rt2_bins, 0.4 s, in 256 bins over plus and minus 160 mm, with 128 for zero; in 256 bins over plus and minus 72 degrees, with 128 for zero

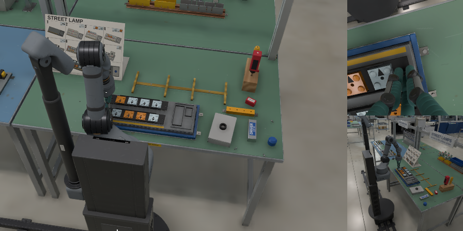R 381 168 67, 0 0 -100, -47 88 0, 7. Base. Camera -784 -263 1453, 65 6 -76, 14 -99 3

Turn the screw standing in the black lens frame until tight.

0 128 128 128 128 128 40 255 128 128 128
